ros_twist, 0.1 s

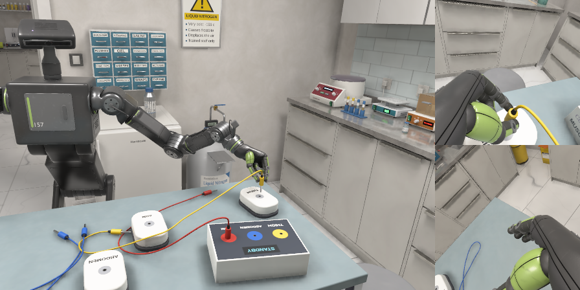R 468 -153 366, 43 69 -58, 66 -68 -32, 96, tips 15 -12 123, 21 106 124, 4 106 125, -13 107 122, -28 104 102. L 380 745 113, 73 8 -68, 13 -99 1, 4, tips 14 -34 125, 15 -60 126, 7 -45 65, -10 -42 58, -22 -41 52. Base. Camera 1372 429 608, -93 15 -35, 15 99 3

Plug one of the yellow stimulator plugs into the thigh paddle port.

right_twist: {linear: {x: 0.000, y: 0.000, z: 0.000}, angular: {x: 0.00, y: 0.00, z: 0.00}}
right_gripper: {position: 0.096}
right_thumb: {thumb_x: 0.000, thumb_y: 0.000, thumb_z: 0.000}
right_index: {index_x: 0.000, index_y: 0.000, index_z: 0.000}
right_middle: {middle_x: 0.000, middle_y: 0.000, middle_z: 0.000}
right_ring: {ring_x: 0.000, ring_y: 0.000, ring_z: 0.000}
right_little: {little_x: 0.000, little_y: 0.000, little_z: 0.000}
left_twist: {linear: {x: 0.005, y: -0.001, z: -0.031}, angular: {x: -0.11, y: -0.22, z: 0.00}}
left_gripper: {position: 0.000}
left_thumb: {thumb_x: 0.000, thumb_y: 0.000, thumb_z: 0.000}
left_index: {index_x: 0.000, index_y: 0.000, index_z: 0.000}
left_middle: {middle_x: 0.000, middle_y: 0.000, middle_z: 0.000}
left_ring: {ring_x: 0.000, ring_y: 0.000, ring_z: 0.000}
left_little: {little_x: 0.000, little_y: 0.000, little_z: 0.000}
cmd_vel: {linear: {x: 0.000, y: 0.000}, angular: {z: 0.00}}
